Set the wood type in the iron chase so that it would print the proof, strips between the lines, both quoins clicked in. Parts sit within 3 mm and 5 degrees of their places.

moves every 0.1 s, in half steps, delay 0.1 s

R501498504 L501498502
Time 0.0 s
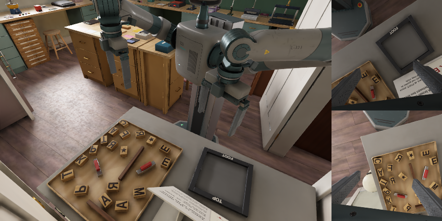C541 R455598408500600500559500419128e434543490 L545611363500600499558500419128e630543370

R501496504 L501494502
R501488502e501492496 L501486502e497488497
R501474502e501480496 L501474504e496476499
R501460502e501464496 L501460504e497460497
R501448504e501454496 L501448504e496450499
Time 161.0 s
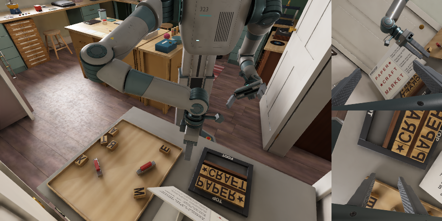C541 R523656363500600499479499402056e447567386 L586620405446485417433568531128e639627544

R336498549502476501500
R338498550502476501500e374468601
R338498548502476501500e380466609
R338498548501476502500e389468615
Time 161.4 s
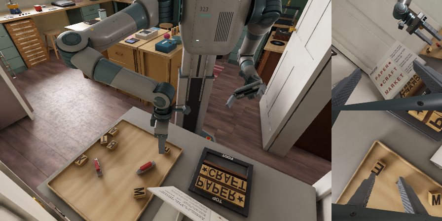C541 R496656371500600499493499400056e424564401 L586620405446485417433568531128e639627544

R338500548501478502500e397470622
R339502546501478502500e406470626
R338508548500476500500e418472629
R338516548500476500500
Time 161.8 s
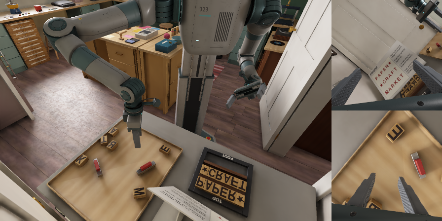C541 R469656378500600499506499400056e406558420 L586620405446485417433568531128e639627544

R338524548500476500500
R345530546501478502500
R354530542501478502500
R381526534499482502500
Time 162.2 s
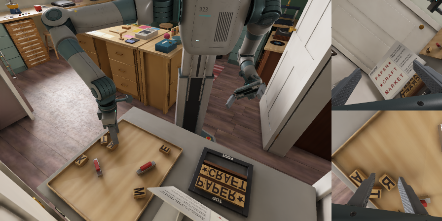C541 R443660385500600500520500402056e395555441 L586620405446485417433568531128e639627544

R410518528499486502500
R448510517
hold
hold
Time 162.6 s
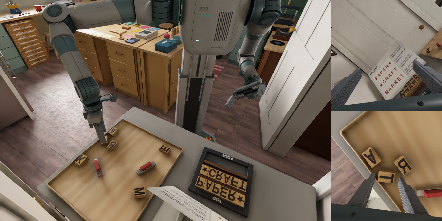C541 R428664389500600499527499404056e391554452 L586620405446485417433568531128e639628544

hold
hold
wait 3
R504498501
hold
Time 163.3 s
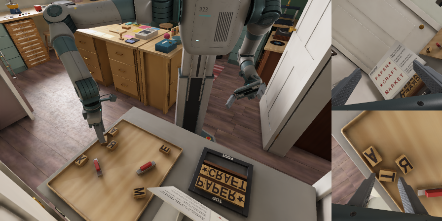C541 R428664389500600500527500404056e391554453 L586620405446485417433568531128e639628544

R504498501
R504496501
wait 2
R502504501
R504512499501500498500
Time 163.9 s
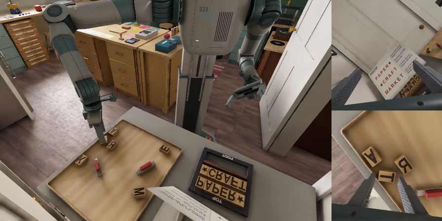C541 R428664389499600500527500404056e391554452 L586620405446485417433568531128e639628544

R502526499
R502532501
R501526502
R501514502
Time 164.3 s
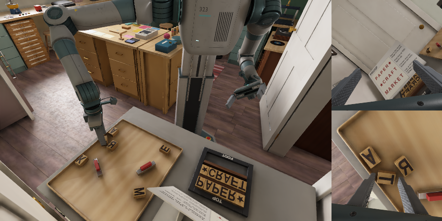C541 R429668388500600500527500404056e392555451 L586620405446485417433568531128e639628544

hold
hold
hold
R502498501500500500481
hold
